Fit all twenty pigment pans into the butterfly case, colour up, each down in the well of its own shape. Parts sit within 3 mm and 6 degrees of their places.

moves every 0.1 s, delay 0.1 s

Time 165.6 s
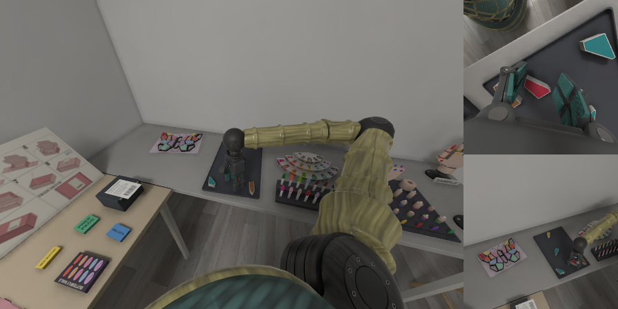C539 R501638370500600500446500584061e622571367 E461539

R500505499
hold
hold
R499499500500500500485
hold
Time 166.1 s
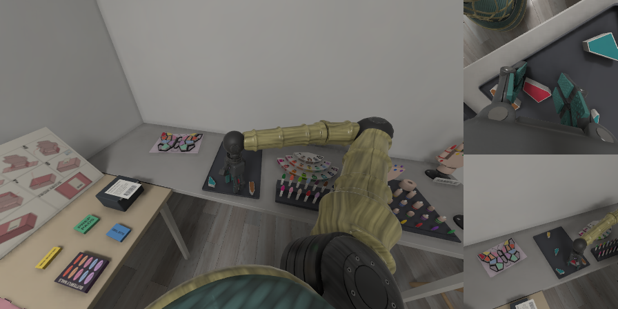C539 R501640370500600500446500584061e621572367 E461539

hold
hold
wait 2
R500495500
R500489500500499500500
R498481503500497500500e498500501
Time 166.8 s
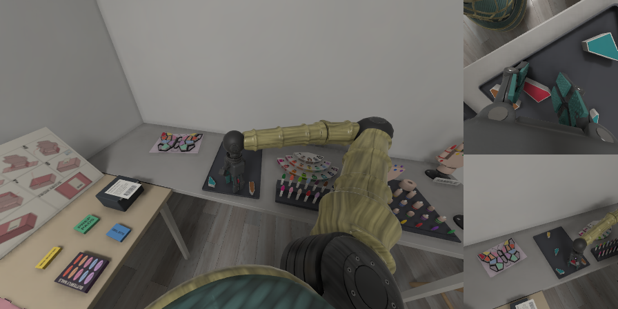C539 R501639370500600500446500584054e621572367 E461539

R496476507500494500500
R491481517500487500500
R486489527500480500500
R480496539500474499500
R476499548500470500500
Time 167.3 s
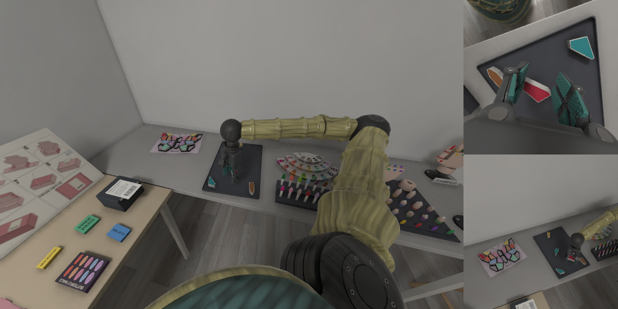C539 R498631377500600500430500572054e618570370 E461539

R473500554500467500500
R473500557501466501500
R472500558501466501500e465494519
R472500558501466501500e465496518
R471500558501466500500e462495518
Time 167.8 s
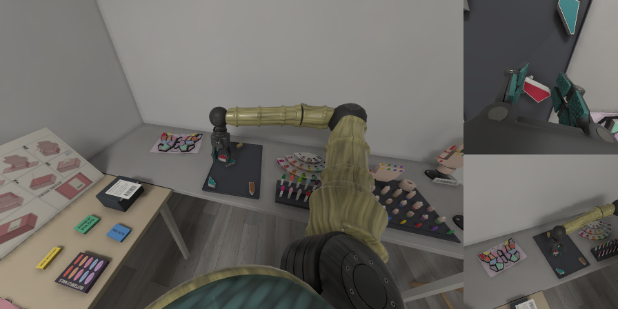C539 R484630406500600499402500520054e601564380 E461539

R471499558502466500500e460493517
R471499558502466501500e459496516
R472500558501466501500e457498515
R472500558501466501500e455500514
R471500558501466500500e451502513
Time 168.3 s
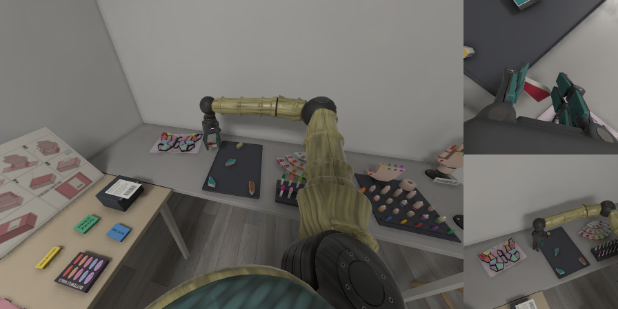C539 R469630437500600499410500457054e579561389 E461539

R472500555502466500500e451504511
R474500553502466501500e449504510
R477500548502466501500e453506507
R479501542502466501500
R483504535502467500500
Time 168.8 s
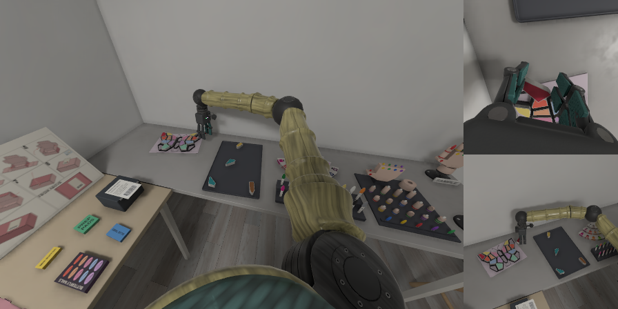C539 R455630466500600499453499412054e552563395 E461539

R486505528502469500500
R490506520501474500500
R494507513501480500500e484510500
R497506507501488500500
R499504504501495500500
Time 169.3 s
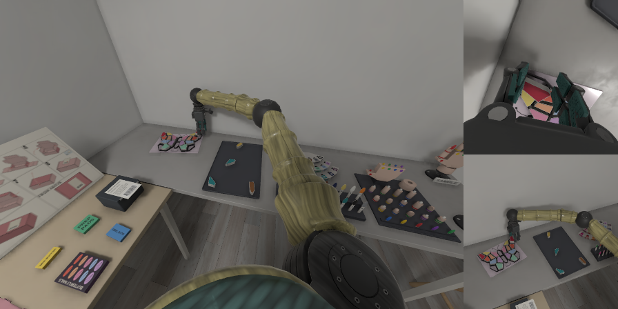C539 R448633480500600499503499400054e534567396 E461539

hold
R499500499500499500500
hold
hold
hold
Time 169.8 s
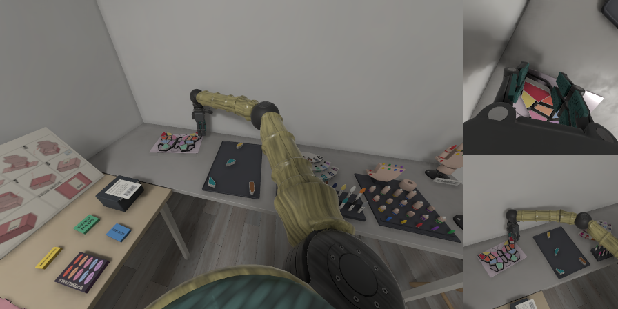C539 R448635481500600500508500400054e533569396 E461539

R500502499
R500504499
R500507499
R499508500
R499507500501500500500
R499506499
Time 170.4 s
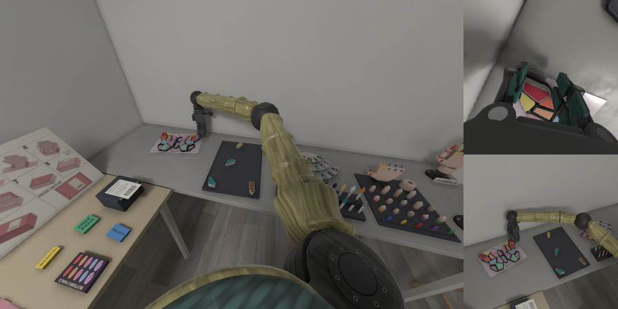C539 R448638481500600500508500400054e533570396 E461539

R500504499
R500502499
R500501500
hold
hold
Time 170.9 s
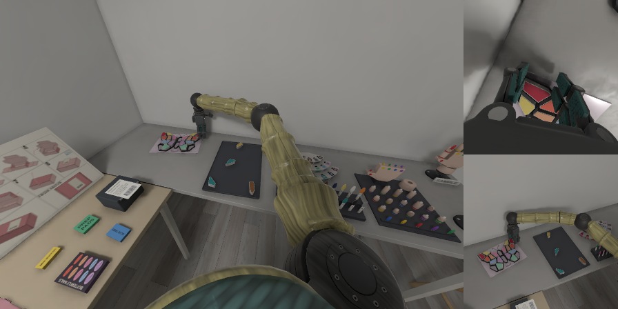C539 R447640481500600501508501400054e533570396 E461539

R500500499500500500510
R500500499500500500509
hold
hold
hold
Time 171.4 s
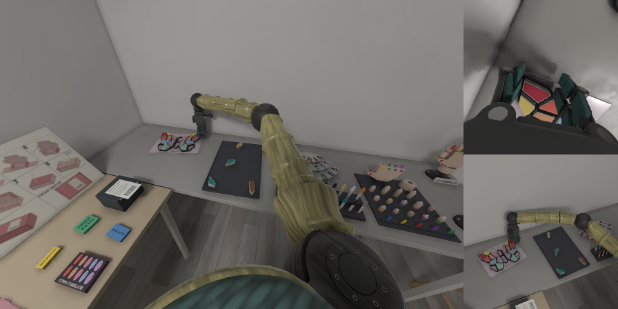C539 R448640481500600501508501400063e533571396 E461539

R500495499
R501489499
R506480497500502499500
R513475493500505498492e515489500
R524481488500508496500
R534491484500511495500
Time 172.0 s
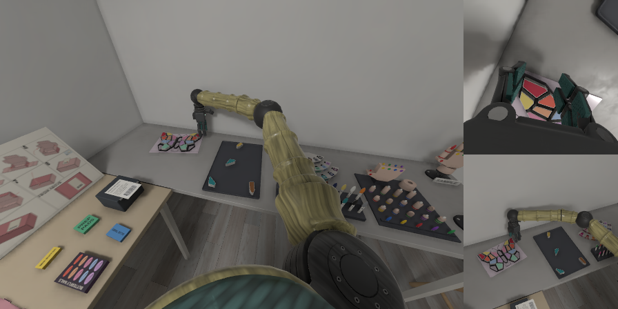C539 R450633480501600501505501400061e537567396 E461539

R543496479499513494500e544492497
R550498476499515493500e547495496
R554499474498515493500e550496493
R554500474497515493500e546497492
R553500474497515493500e545498490
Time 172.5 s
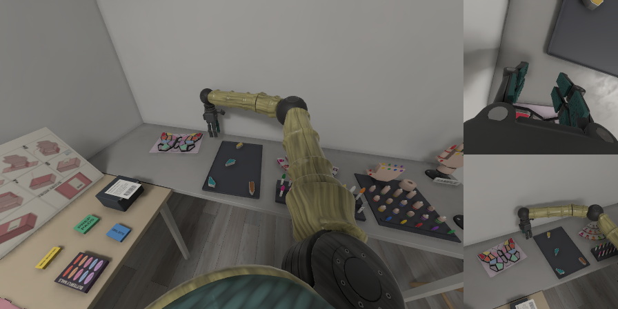C539 R474630469512599499480501402055e561563394 E461539

R552500474497515492500e542500489
R549500475496516493500e538501489
R544500477496516494500e533503490
R538501481497515495500
R532504484497515496500
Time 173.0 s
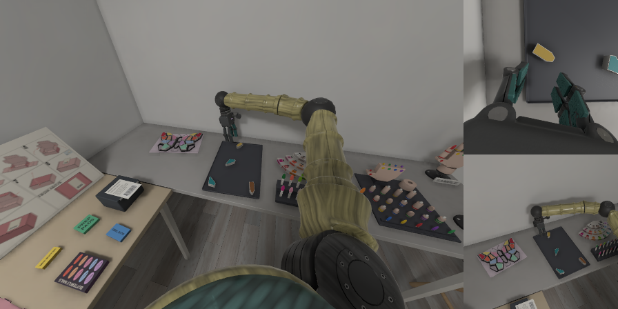C539 R500630456521597490454501411055e583563388 E461539

R524505487497513496500
R517505491498511497500
R510504494498508498500
R506503496499505499500
R503502498
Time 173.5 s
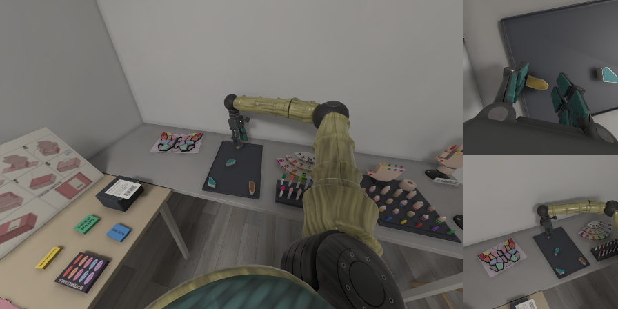C539 R512633450523595481435500424055e592564384 E461539

hold
hold
hold
R500501500
R500504500
R500507500
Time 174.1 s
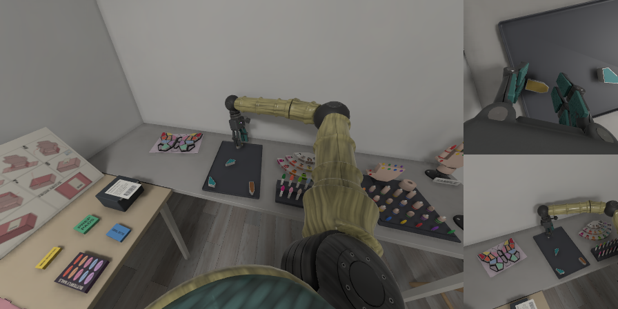C539 R513634450523595480434500425055e592564384 E461539

R500508499
R500507499
R500505499
hold
hold
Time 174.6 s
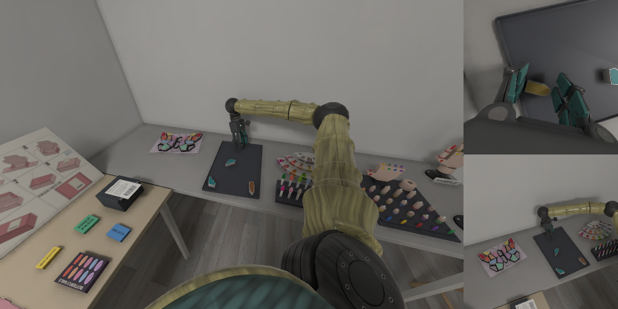C539 R513638450523595480434500425055e592565384 E461539

R499500499500500500483
hold
R500499500
R500499500e502503499
hold
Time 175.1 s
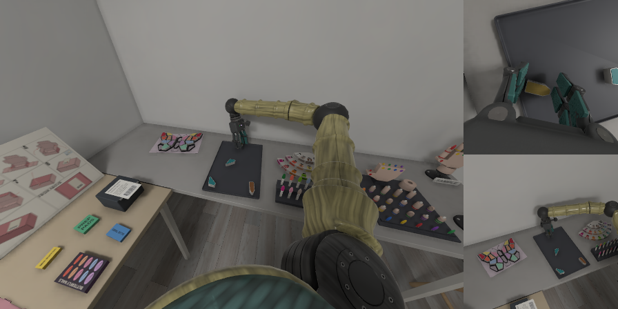C539 R513638450523595480434500425054e592565384 E461539

hold
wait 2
R499495499
R499489499
R496480500501502500500
R491475501500506500500
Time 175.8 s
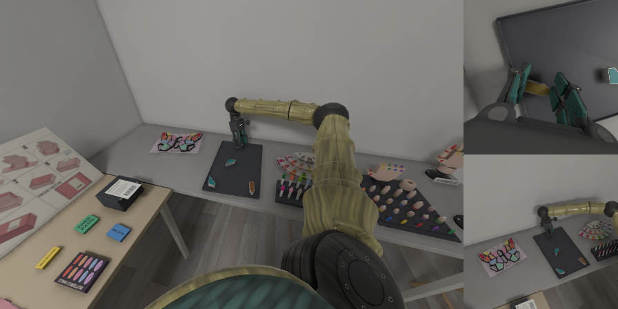C539 R513636449523595480434500425047e592565384 E461539

R480479503500513500500
R469488505500521500500e474497511
R456496508500527499500e465500513
R447499510500532500500e459500514
R440500511500534500500e453498514
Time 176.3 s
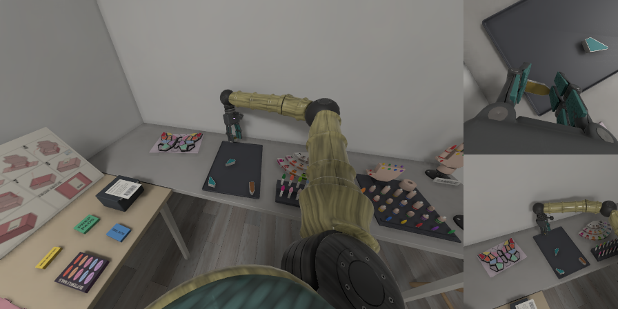C539 R500628452516595474415500448047e582563388 E461539

R438499512500534500500e454500511
R436499513500535501500e454502510
R436500513501535501500e456503508
R436499512501535501500e457501506
R437499512501535501500e459501504
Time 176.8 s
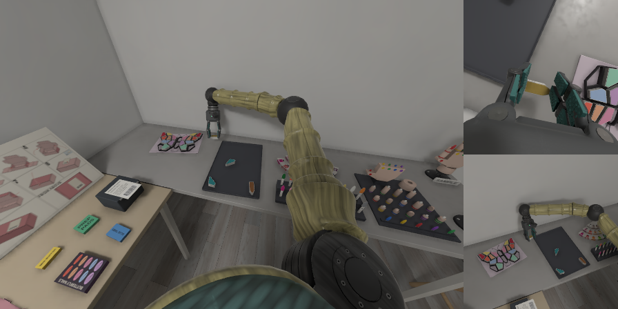C539 R467628459497595469400500509047e556563394 E461539

R437499513501535501500e459501502
R437500513501536501500e459501501
R438500513501536501500e461501499
R441499512501535501500e464501497
R448499511501535500500e467500497
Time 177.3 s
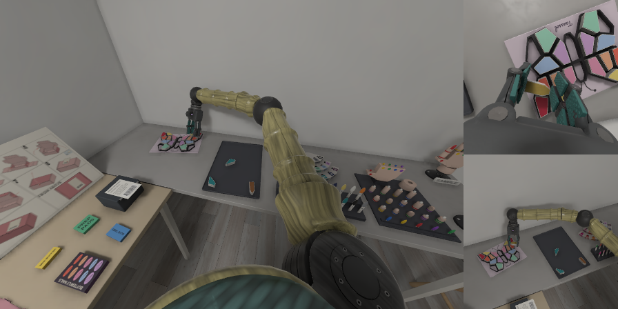C539 R434628466478595476427500568047e533564396 E461539

R454501510501535500500e473498496
R462503509502534501500e482495497
R470505507502533501500e487495499
R479505505501527500500e493496497
R486506503501521500500
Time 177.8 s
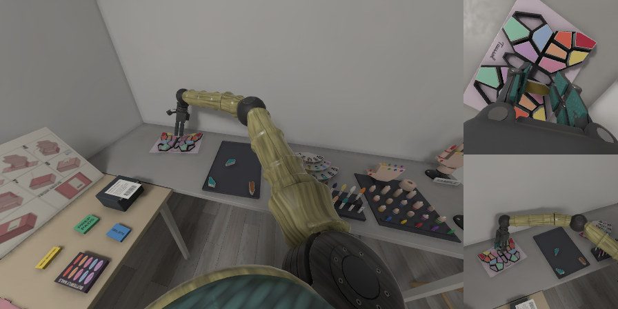C539 R411630471468595495482500598047e518563394 E461539

R492505502501512500500
R497504501501506500500
hold
R500500500
hold
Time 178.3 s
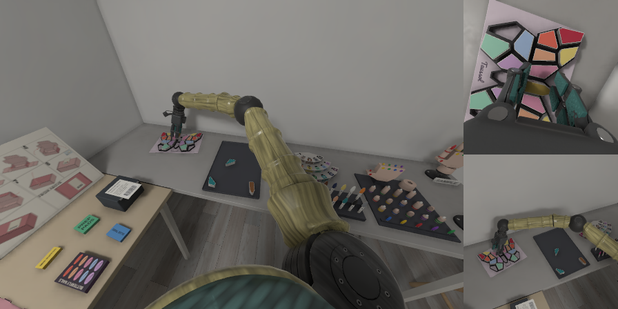C539 R406633472468595502503499600047e516562393 E461539

hold
R500502499
R500504499
R500507499
R500508499
R500507499
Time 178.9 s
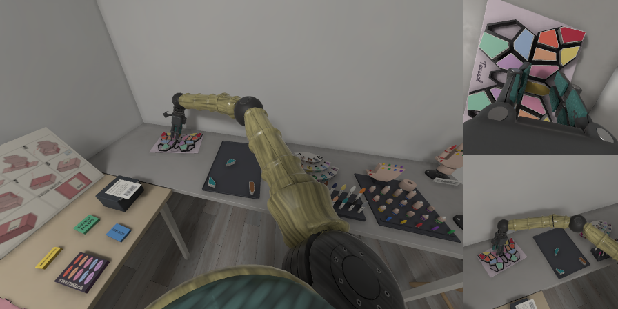C539 R406634472468595502503499600047e516563394 E461539

R500506500
R500504500
R500503499
R500501499
hold
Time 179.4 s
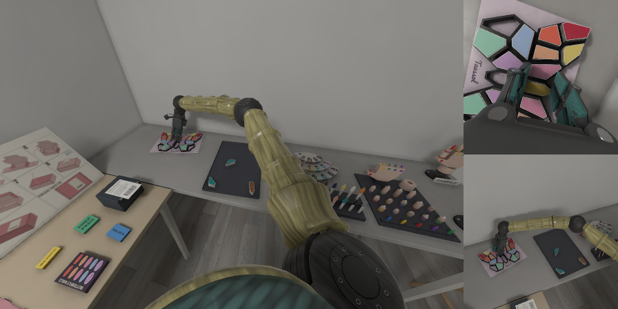C539 R406637472468595502503499600047e516564394 E461539

hold
R500500499500500500510
R500500500500500500509
hold
hold
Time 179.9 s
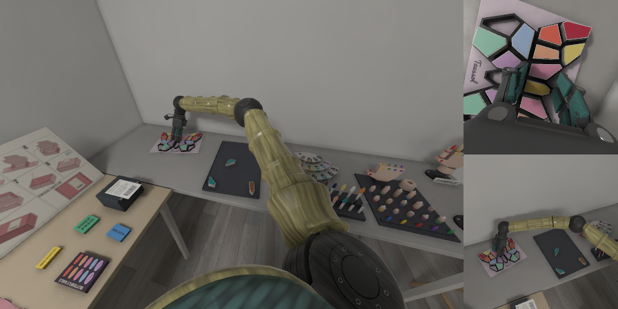C539 R406638472468595502503499600056e516564394 E461539

R500497499
R500493499
R503487497500497499500
R507480493500494499500
R515480488501489499516e522490502
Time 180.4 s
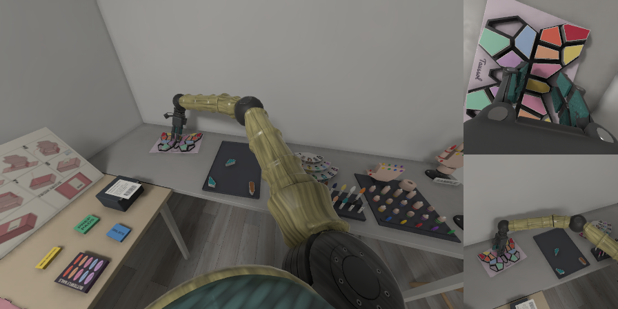C539 R407634471469595501500499600056e516563394 E461539

R526488481500483498500e531495504
R535496475500477496500e538495503
R542499470500473495500e544492501
R548499464501471495500e549493501
R550499463501471495500e552494498
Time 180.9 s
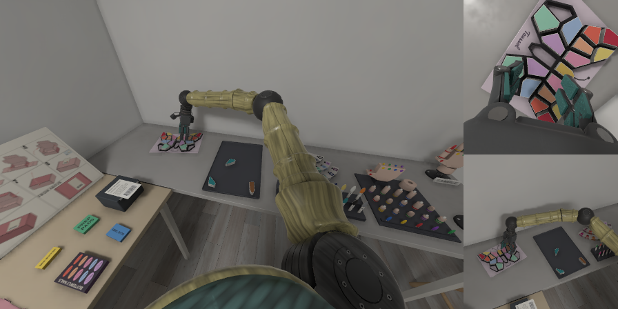C539 R425630459476597493463498593072e534558395 E461539

R551500463501471495500e550494496
R551500463502471495500e548495495
R551500463502471496500e551497492
R551499463503471496500e549499491
R551500464503471496500e549501489
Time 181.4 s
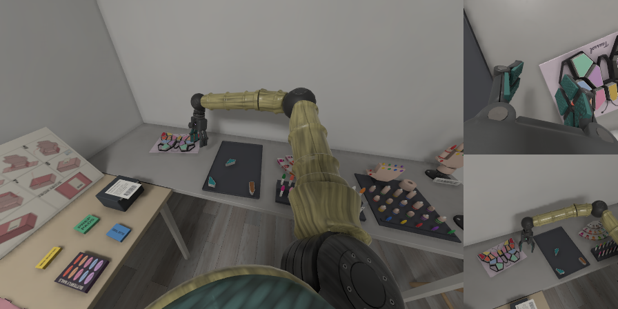C539 R452630440488599489421498561072e562555392 E461539

R550500464503471496500e548502487
R550500464503471497500e549506485
R549500464504471498500e551508482
R547501466504471498500e548509481
R544502469504471498500e545510480
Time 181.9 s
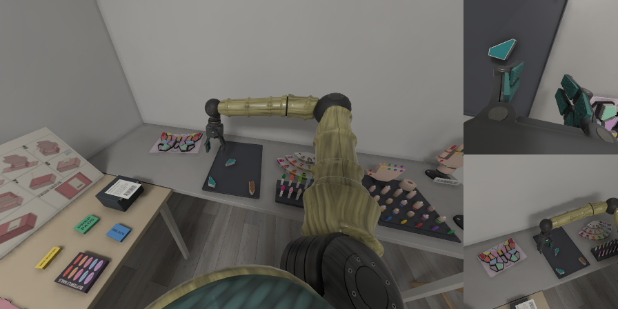C539 R479630421498600494401498511072e590557384 E461539

R538504473503472499500e540513481
R532507476502472500500e535514482
R526509481502473500500e527514485
R519510486501476500500
R513509490500481500500
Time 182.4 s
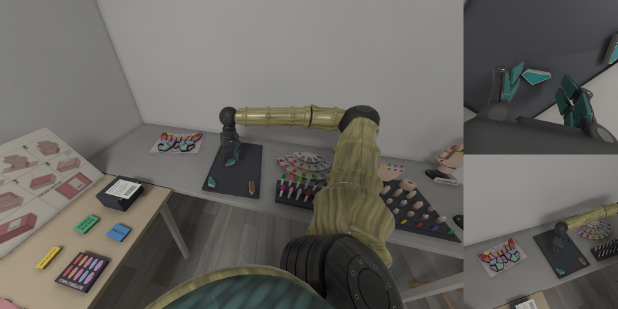C539 R497633408500600500408500461072e611564374 E461539

R508507494500488500500
R504504496500494500500
R501502498
hold
hold
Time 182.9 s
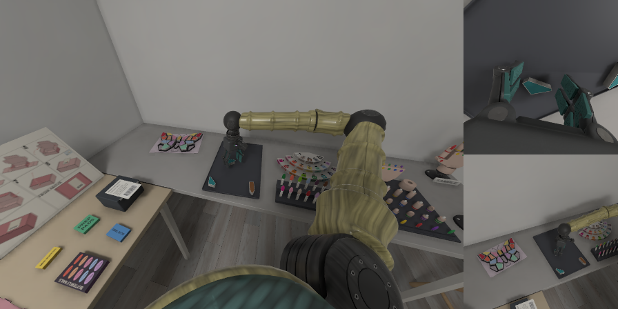C539 R500636406499600500415499447072e615567371 E461539

hold
R500502500501500499500
R500504500
R499507500
R500509500
R500508500
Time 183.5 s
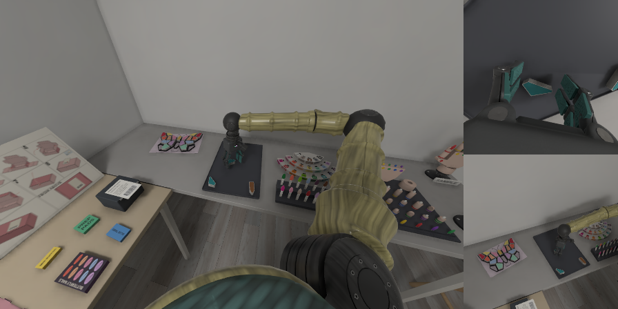C539 R500638406500600501415501447072e615567372 E461539

R500505499
R499502499
hold
hold
R500500500500500500483
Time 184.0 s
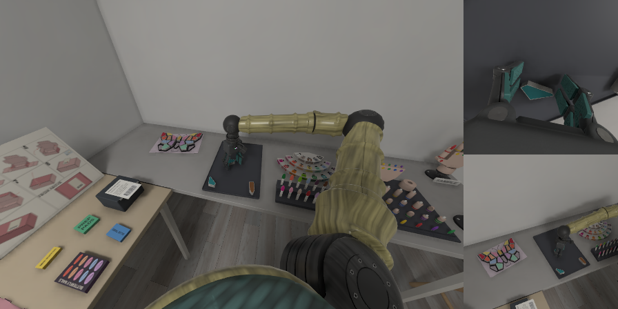C539 R500640406500600501415501447072e615567372 E461539

hold
R500499499
hold
hold
hold
R499495500
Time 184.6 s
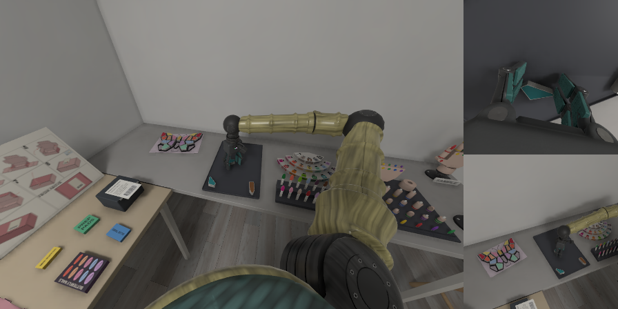C539 R500640406500600501415501447063e615567372 E461539

R499489500
R497481501500499500500
R493476504500498500500
R485480509500496500500
R476490514500494499500
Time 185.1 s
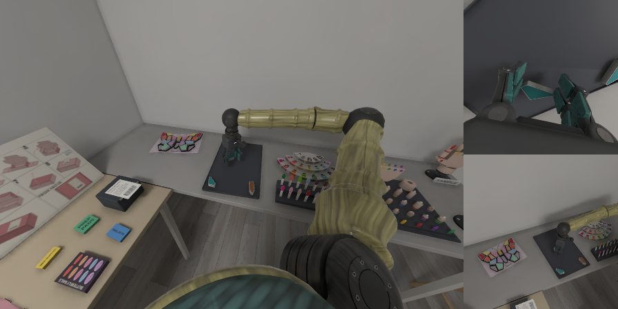C539 R498632407500600501417500445063e614565372 E461539

R466496521500492499500e465488520
R459499526500490500500e459489522
R455500529501489501500e454489522
R452499530501489501500e450488521
R451499531501489501500e448489519
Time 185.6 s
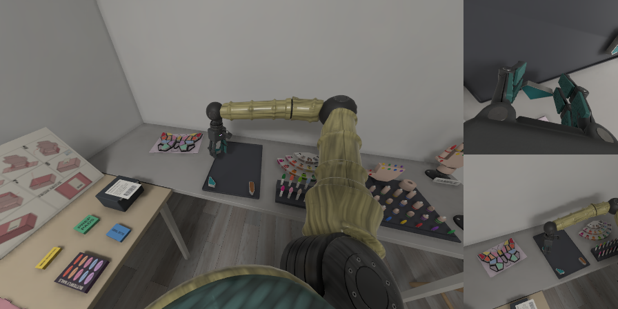C539 R478631420500600500427500431063e594558382 E461539

R452499531501489500500e448492517
R453499530501489500500e448496515
R455500528501489501500e451498512
R460500526501489501500e456499509
R465500523501490501500e461501507
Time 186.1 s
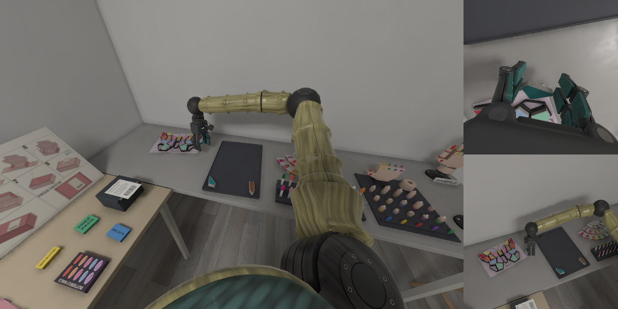C539 R453631436500600500443500418063e566554391 E461539

R471502519501490501500e468503505
R477505515501490500500e475504503
R484506510501491500500
R489507507501494500500
R494507504501496501500
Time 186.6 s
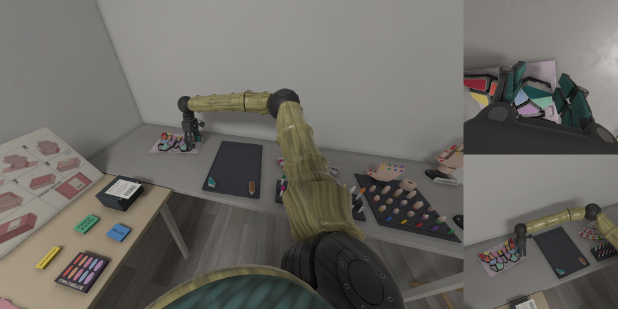C539 R440633445500600500458500409063e549556394 E461539

R497505502
hold
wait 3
R500500499
hold
hold
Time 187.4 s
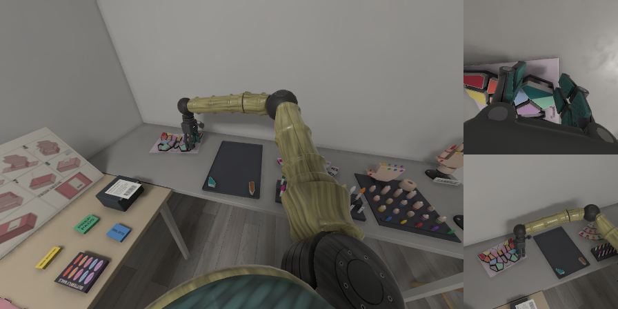C539 R439635446499600501460501408063e547557395 E461539

hold
R500501499
R500504499
R500507499
R500508499
R500508500
R499506500
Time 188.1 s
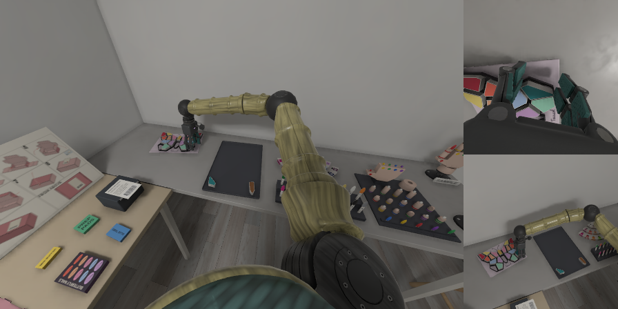C539 R439638446499600501460501408063e547558395 E461539

R499505499
R500504499500500499500
hold
hold
hold
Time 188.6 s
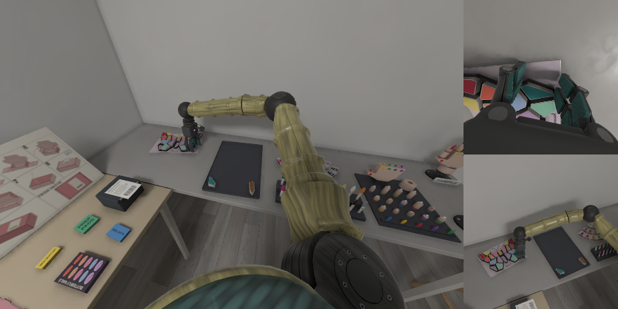C539 R439640446500600501460501408063e546559395 E461539

R500500499500500500510
R500500499500500500509
hold
R500499500
R500497500
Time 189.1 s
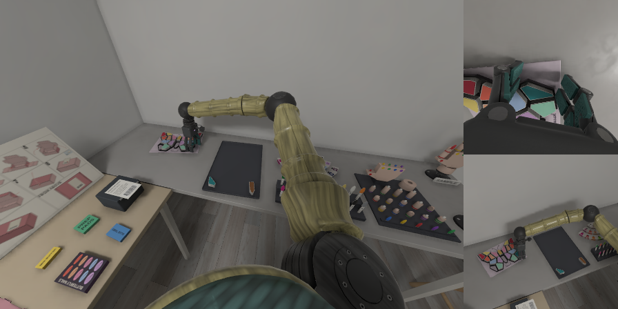C539 R439641446500600501460501408072e546559395 E461539

R500493499e502501500
R503486496500502500500
R507479492500504500500
R514479486500506500460
R523487478500509500460e531495496
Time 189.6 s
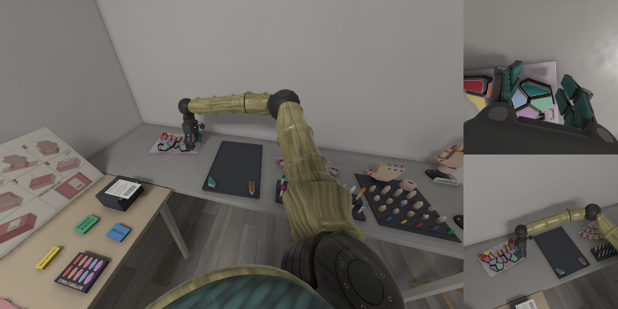C539 R441634443500600501456501410072e549557394 E461539

R532496471500513500460
R539499466499515500500
R542499461499515500460e550500489
R543499458499515500500e552504487
R545500458499516499500e552506485
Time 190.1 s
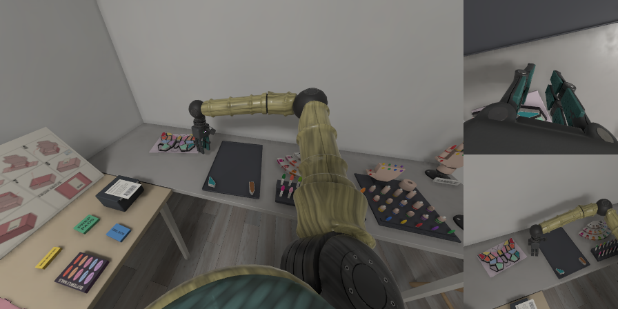C539 R460632426499600502436501423030e572554390 E461539

R545500459499516499500e550507483
R545501458499516499500e549510481
R545500458499516500500e550512478
R544500458499516500500e550514476
R545500458499516500500e547518474
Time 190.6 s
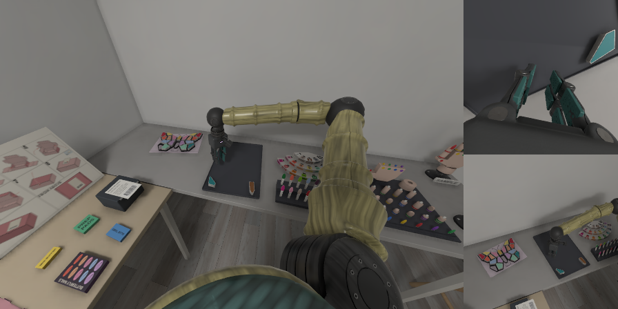C539 R484632404499600502416500446030e599559380 E461539

R544500459499515499500e548521472
R544500459499515499500
R542500461499516499500
R538501464499516499500
R533503468499516499500
